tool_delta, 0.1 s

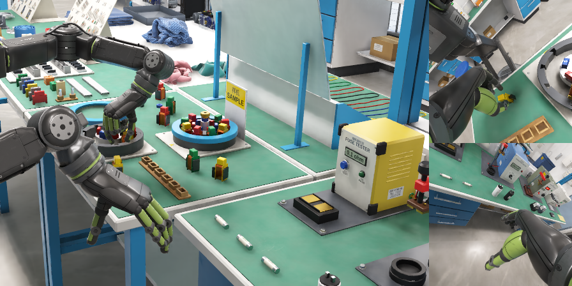R -122 542 902, 0 100 1, 100 0 3, 96, tips 15 -12 123, 21 106 124, 4 106 125, -13 107 122, -28 104 102. L -229 632 1556, 0 100 -1, 92 0 39, 14, tips 15 -26 124, 15 -68 126, 6 -43 74, -10 -40 65, -21 -40 59. Base. Camera 733, 1 38 93, 100 -3 0

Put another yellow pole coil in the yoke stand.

R500500500 L476490512500500513499t500500500i500500500m500500500r500500500l500500500
